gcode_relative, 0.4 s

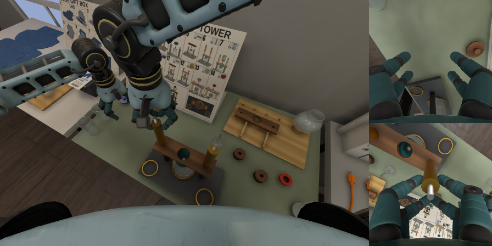R 328 71 1019, 0 0 -100, -3 100 0, 19, tips 19 -18 130, 19 18 131, -19 6 126, -19 -6 126. L 463 240 891, 0 0 -100, 71 -71 0, 62, tips 19 39 131, 19 -39 131, -19 -39 131, -19 39 131. Base. Head 0 58. Camera 122 2 1335, 53 0 -85, 0 -100 0

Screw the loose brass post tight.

T1 G91 G1 X-5.1 Y11.5 Z0.7 A-0.1 B0.1 C37.6 S32.4
T1 M100 (thumb) -0.4 -11.0 1.5
T1 M100 (index) 0.0 11.1 1.9
T1 M100 (middle) 0.0 17.0 5.1
T1 M100 (ring) 0.0 -17.0 5.1
T2 G91 G1 X0.0 Y0.0 Z0.0 A0.0 B0.0 C0.0 S62.3
